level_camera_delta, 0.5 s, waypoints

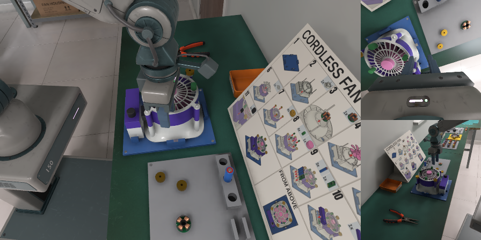R -48 398 332, 0 100 -1, -18 -1 -98, 36. Camera 542, -4 78 62, 100 5 0

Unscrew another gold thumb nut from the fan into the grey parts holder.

R524492577500615499500
